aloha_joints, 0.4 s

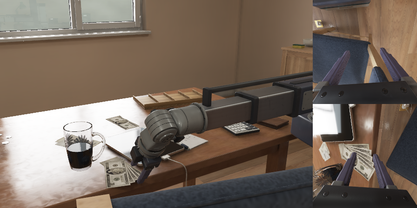R joints 0 134 134 -38 -92 3, 709 -316 775, -4 -61 -79, 5 79 -61, 44. L joints 0 29 29 0 -90 0, 509 170 725, 0 0 -100, 0 100 0, 80. Torso joints 474. Camera 1075 423 1233, -48 -83 -30, -86 50 -1
[0.000, 0.029, 0.029, -0.001, -1.571, 0.000, 1.00, 0.000, 0.134, 0.134, -0.658, -1.612, 0.054, 0.55, 0.474]

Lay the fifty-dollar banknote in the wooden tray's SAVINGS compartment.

[0.000, 0.029, 0.029, -0.001, -1.571, 0.000, 1.00, 0.000, 0.135, 0.135, -0.658, -1.613, 0.054, 0.05, 0.474]
